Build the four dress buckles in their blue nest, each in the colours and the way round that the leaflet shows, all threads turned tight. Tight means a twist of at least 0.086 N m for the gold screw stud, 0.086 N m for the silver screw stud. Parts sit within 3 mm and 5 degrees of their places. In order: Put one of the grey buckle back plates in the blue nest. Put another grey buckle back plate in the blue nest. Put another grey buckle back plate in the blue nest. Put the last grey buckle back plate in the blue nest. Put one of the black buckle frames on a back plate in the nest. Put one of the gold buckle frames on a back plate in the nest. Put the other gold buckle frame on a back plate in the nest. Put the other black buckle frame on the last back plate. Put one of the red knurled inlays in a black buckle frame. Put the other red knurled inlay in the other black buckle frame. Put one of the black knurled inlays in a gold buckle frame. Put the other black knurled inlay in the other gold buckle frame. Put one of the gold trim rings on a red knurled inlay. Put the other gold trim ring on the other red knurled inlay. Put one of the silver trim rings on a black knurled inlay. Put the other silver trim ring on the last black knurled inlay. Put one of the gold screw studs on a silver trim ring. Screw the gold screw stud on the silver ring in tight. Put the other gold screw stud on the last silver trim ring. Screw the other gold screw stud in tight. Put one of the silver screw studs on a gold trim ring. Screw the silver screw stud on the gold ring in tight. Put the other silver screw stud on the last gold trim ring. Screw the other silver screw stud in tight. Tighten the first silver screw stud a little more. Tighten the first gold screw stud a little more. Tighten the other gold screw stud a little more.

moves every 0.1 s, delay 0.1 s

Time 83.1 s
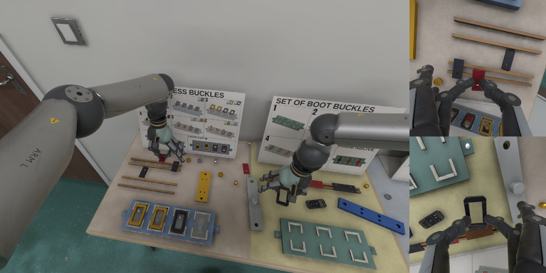C549 R568661325499600500406499533023t500479644i523578645m500520646r477580644e625552292 L457662363497597477400498503006t500511645i523415642m500487647r477417643e438561315 E497549

R465494488500497500500 L490492470504488502500i500502501r500499499e449486491
R464499488500497500500 L490497467506487502500r500500499e448494487
R460500487500497500500 L490498465507485501500r500502501e450497485
R450499483499496500500 L487498460509482500500
R442499480500496500500 L487498460510483500500i500501500r500504502e453492479
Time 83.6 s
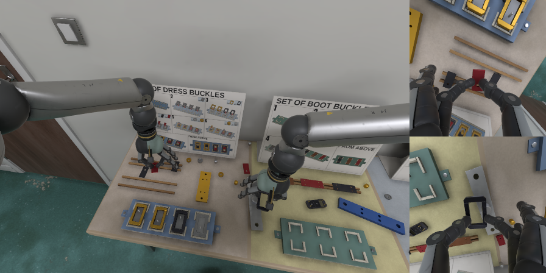C549 R548659319500600500404499528023t500479644i523578645m500520646r477579645e614552303 L452658346498599487403495478006t500511645i523418644m500487647r477418643e409554309 E497549

R439500479500495500500 L489500467510486499500
R439500480500495500500 L495499479508491499500
R441500481500495501500e439506523 L499500491i500502501r500502500
R440500481500495501500
R443501481500496500500 L500499499
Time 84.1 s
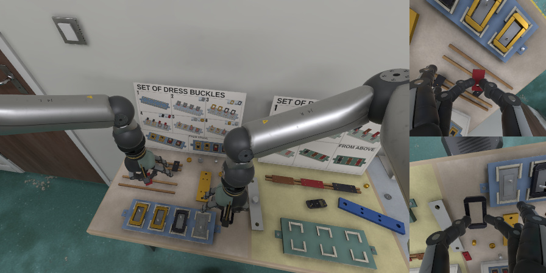C549 R516658308500600500402500519023t500479644i523578645m500520646r477579645e585555319 L449658335500600500408500461006t500511645i523420644m500487647r477422645e393551301 E497549

R451503483500496500500
R466508488500497501500
R482509493
R495505497
hold
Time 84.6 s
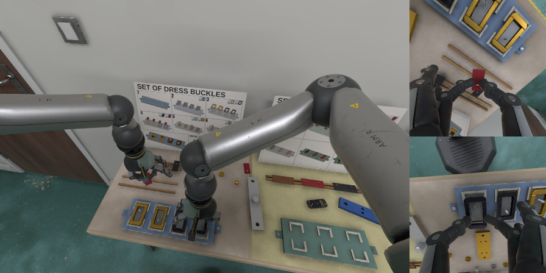C549 R497662302500600500401500514023t500479644i523578645m500520646r477579645e561560323 L449657335500600500408500461006t500511645i523421645m500487647r477423645e393551301 E497549

hold
hold
hold
hold
R502500499 L502499499
hold
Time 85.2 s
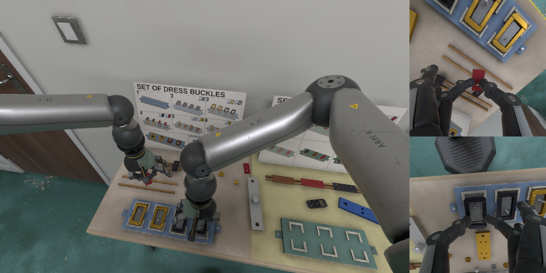C549 R497662302499600500401499514023t500479644i523578645m500520646r477579645e561560323 L449657335500600500408500461006t500511645i523421645m500487647r477423645e393551301 E497549

hold
hold
R501507499
R502514500
R502514500
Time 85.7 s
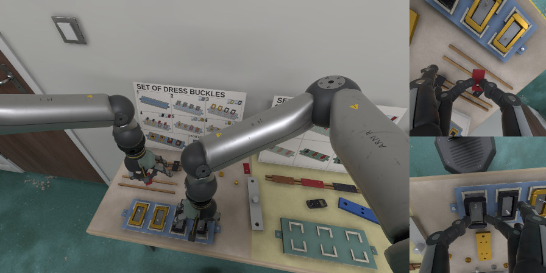C549 R497663302499600500401499514023t500479644i523578645m500520646r477579645e561561323 L449657335500600500408500461006t500511645i523421645m500487647r477423645e393551301 E497549

R501510500
R501505499
hold
hold
R501498499t500507498i500502499m500488496r500502499 Li500501500m500516493
R501497499t500501499i500511494m500496498r500511494 L501499499t500491496
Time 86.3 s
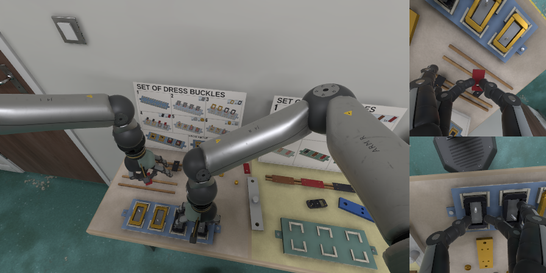C549 R498668302499600500401499514023t500479644i523578645m500520646r477579645e561565322 L449657335500600500408500461006t500511645i523421645m500487647r477423645e393551301 E497549

Rt500495500i500517490m500504500r500515491 Lm500515494
R501496499t500493501i500519488m500507501r500520486 Lt500492496m500514494
R502486501t500493501i500516489m500509501r500515489
R506476506m500505501r500510492 Lm500513494
R519478521500498499500
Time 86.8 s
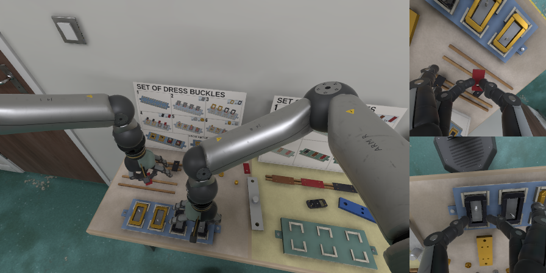C549 R498665302499600500401499514034t500474645i523598633m500525646r477598633e562563322 L449657335500600500408500461006t500511645i523422645m500487647r477423645e393551301 E497549

R532485537500497499500t500499500
R540492546500496500500
R543497549500496500500e541487492 L503499498
R543500549500496500500e534489492 L509499491501504500500
R542500548501496500500 L517500481501508500500
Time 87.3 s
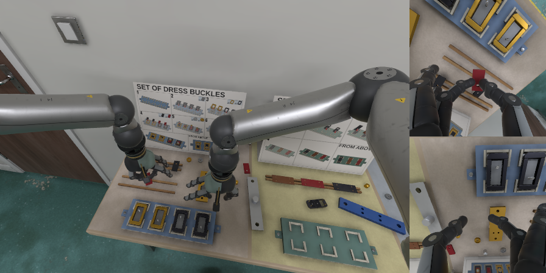C549 R514658322500600500400500509038t500471645i523603629m500527647r477603629e580554320 L449657335500600500408500461006t500511645i523422645m500488647r477423645e393552301 E497549

R542500548501496500500 L526501470500513500500
R542500548500496500500 L535501462500517500500t500492497m500513495
R541501547500496500500 L540501458500519500500
R539503544501496500500 L541501457500520500500
R527510530501497499500e499502502 L538502459500519500500e533505515
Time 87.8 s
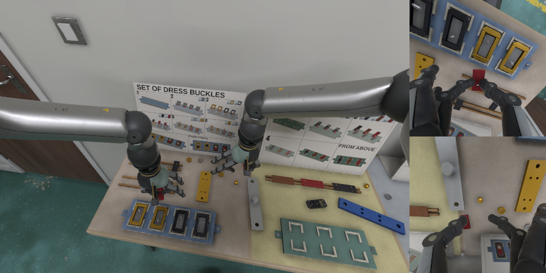C549 R536659349499600499400499501038t500471645i523603629m500527647r477603629e593552316 L464658319500600500401500486006t500511645i523422645m500488647r477423645e400554305 E497549

R514515516 L535504461499517500500e535504515
R504511506 L524508472499512500500e527508510
L513511484500507500500
L505509493500503500500
hold
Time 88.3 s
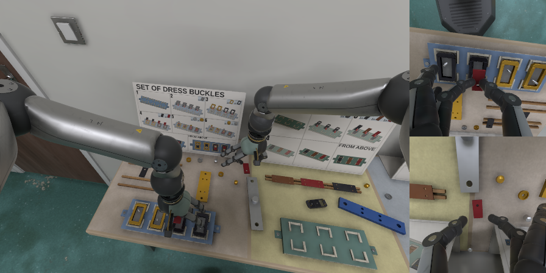C549 R543664358500600500400500499038t500471645i523603629m500527647r477603629e592553316 L479662303500600500401500512006t500511645i523422645m500488647r477423645e414557311 E497549

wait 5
R499499499
hold
hold
R499499498
hold
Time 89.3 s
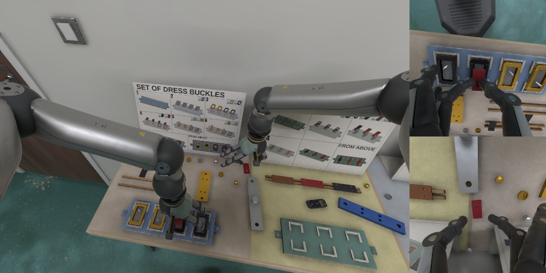C549 R543664358500600500400500499038t500471645i523603629m500527647r477603629e592553316 L480663302500600500401500513006t500511645i523422645m500488647r477423645e415558311 E497549

Rt500503500m500496500 L499502498500501500500
Rt500505500m500495500 L499507496500503500500
R499505500500499500500m500495500 L498510495
R498516500t500505500m500495500 L499510497
R498521500t500505500m500495500e490513503 L499508499
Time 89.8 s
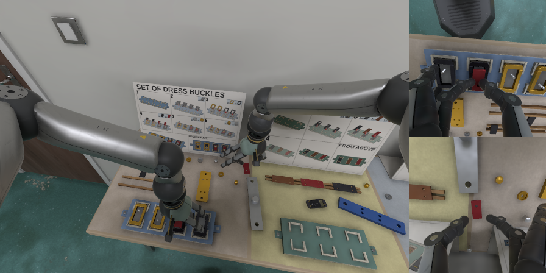C549 R543665358500600500400500498030t500475645i523603629m500523647r477603629e591554317 L479665301500600500401500515006t500511645i523422645m500488647r477423645e415560311 E497549

R499518500t500501500m500499500e490509503
R499511500t500504499i500499501m500494498r500498502 L500500499501501500500
Rt500501500i500499500m500499500r500500501
R500500499m500497499
Rt500504499i500499501m500494498r500498502
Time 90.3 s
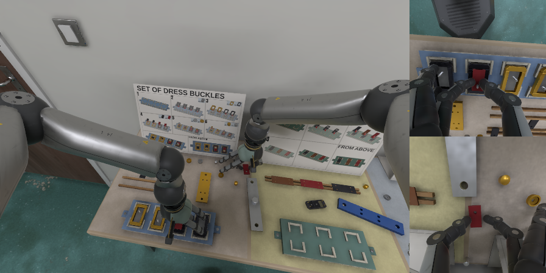C549 R542675358500600500400500498020t500479644i523602630m500517646r477602630e588560317 L479669301500600500401500516006t500511645i523422645m500488647r477423645e415562311 E497549

Rt500500501i500503497m500501500r500500499
Rt500501500i500504497m500499500r500501499
Ri500504497m500504502r500503498 L500499500
Rm500502501r500504496
Ri500501499r500502498
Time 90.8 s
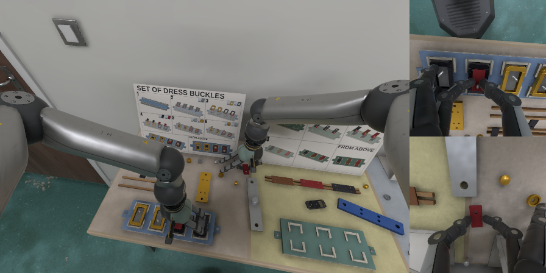C549 R542675358500600500400500498018t500480645i523602630m500516646r477601631e588560317 L479669301500600500401500516006t500511645i523422645m500488647r477423645e415562311 E497549

Ri500501499
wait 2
Rt500503500i500501499m500497500 Lt500494497i500498499m500510495r500497499
Rt500504500m500495500 Lt500500498i500488494m500504497r500490495
Lt500506499i500483490m500497499r500482490
Rt500504500m500495500 Lt500508500i500480487m500494500
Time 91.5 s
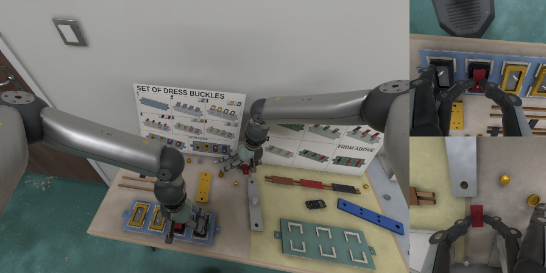C549 R542675358500600500400500498014t500483645i523601631m500515647r477603629e588559317 L479669301500600500401500516006t500512645i523416642m500489646r477417642e415562311 E497549

Rt500504500m500501500 Lt500508500i500487491m500493501r500487491
Rt500504500m500501500 Lt500505501i500491493r500490492
Rt500504501 Lt500502500
Rt500504501
Rt500504500
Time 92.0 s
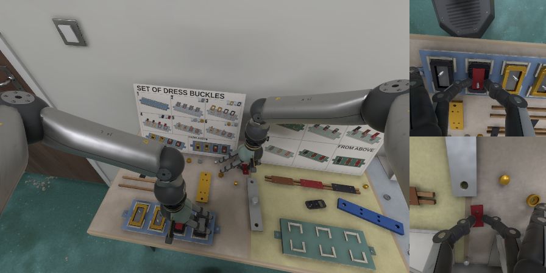C549 R542674358500600500400500498009t500488645i523601631m500515647r477603629e588559318 L479669301500600500401500516020t500520645i523398630m500482646r477399630e415562311 E497549

Rt500505500
Rt500502499m500497499
Rt500504498i500500499m500492497r500497503
Rt500506496i500496503m500487495r500494505
Rt500507497i500494505r500494505
